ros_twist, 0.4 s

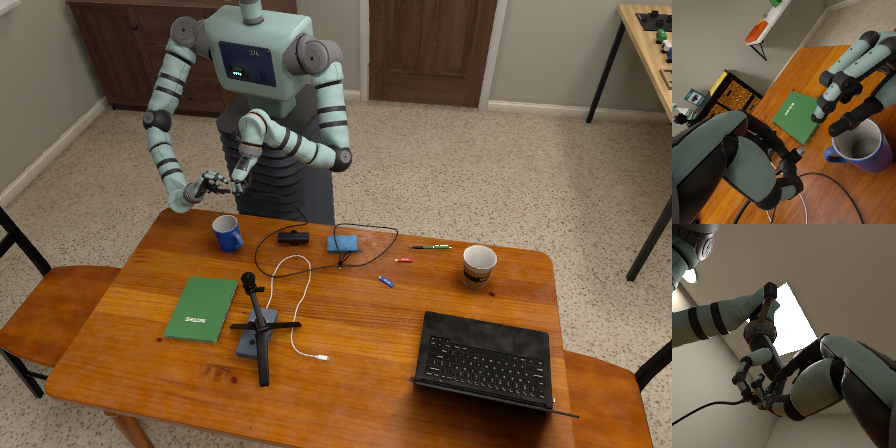R 426 88 219, 1 100 -1, -3 1 100, 10, tips 13 23 105, 13 55 106, 5 37 62. L 428 150 214, 0 0 -100, -100 0 0, 2, tips 15 -28 91, 16 -46 91, 6 -38 53. Base. Camera 1326 879 1151, -65 -31 -69, -40 92 -4

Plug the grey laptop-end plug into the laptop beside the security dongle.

right_twist: {linear: {x: -0.003, y: 0.037, z: -0.003}, angular: {x: -0.03, y: -0.64, z: -0.08}}
right_gripper: {position: 0.010}
right_thumb: {thumb_x: 0.000, thumb_y: 0.000, thumb_z: 0.000}
right_index: {index_x: 0.000, index_y: 0.000, index_z: 0.000}
right_middle: {middle_x: 0.000, middle_y: 0.000, middle_z: 0.000}
left_twist: {linear: {x: 0.000, y: 0.000, z: 0.000}, angular: {x: 0.00, y: 0.00, z: 0.00}}
left_gripper: {position: 0.000}
left_thumb: {thumb_x: 0.000, thumb_y: 0.000, thumb_z: 0.000}
left_index: {index_x: 0.000, index_y: 0.000, index_z: 0.000}
left_middle: {middle_x: 0.000, middle_y: 0.000, middle_z: 0.000}
cmd_vel: {linear: {x: 0.000, y: 0.000}, angular: {z: 0.000}}
